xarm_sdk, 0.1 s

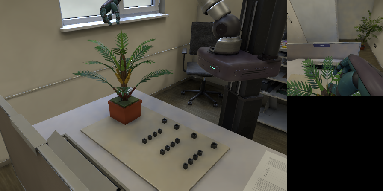R 524 -237 509, -21 61 -77, 95 31 -2, 14, tips 15 27 124, 15 67 126, 6 44 74, -10 40 66, -22 39 60. Base. Camera 666 879 673, -22 -86 -45, -97 25 -1
arm.set_servo_cartesian([523.7, -237.4, 508.7, -178.5, -40.0, 107.2])
arm.set_gripper_position(121)
arm.move_thumb(15.4, 26.6, 124.3)
arm.move_index(15.1, 66.8, 125.6)
arm.move_middle(6.3, 43.8, 74.1)
arm.move_ring(-10.2, 40.0, 66.3)
arm.move_little(-21.8, 38.9, 59.6)
base.move(0.0, 0.0, 0.0)

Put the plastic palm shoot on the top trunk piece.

arm.set_servo_cartesian([531.5, -259.1, 554.8, -177.8, -40.2, 106.8])
arm.set_gripper_position(116)
arm.move_thumb(15.4, 26.7, 124.3)
arm.move_index(15.0, 66.8, 125.6)
arm.move_middle(6.2, 43.6, 73.9)
arm.move_ring(-10.3, 39.9, 66.2)
arm.move_little(-21.5, 38.9, 59.7)
base.move(-0.1, 0.1, 0.0)
